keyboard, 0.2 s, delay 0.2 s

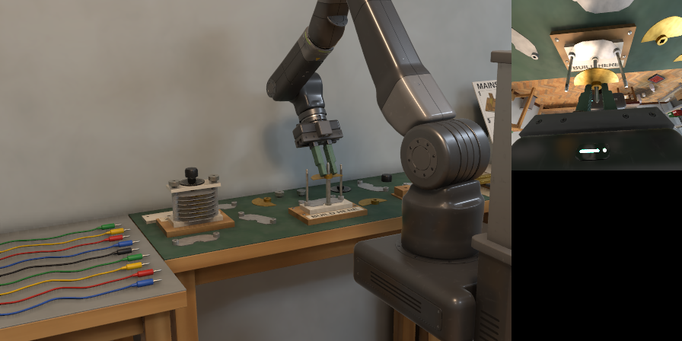R 164 382 1481, 21 85 -48, 91 0 41, 18. Base. Camera 494, -1 25 97, 100 3 0

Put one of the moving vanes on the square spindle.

> d1 f25 x18
